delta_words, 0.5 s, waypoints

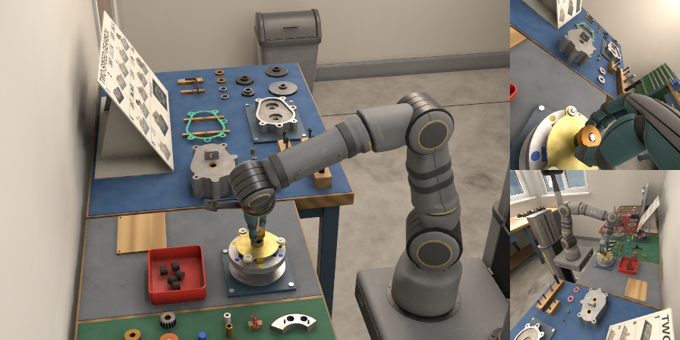R -6 875 1067, -1 100 -1, 20 2 98, 24, tips 14 21 104, 20 57 106, 6 59 105. Base. Camera 979, -1 56 83, 100 1 0

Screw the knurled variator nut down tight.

R right 1 tipaway 1 cw 31 tipright 1 close 15t501516495i499490497m500490497 B500500500
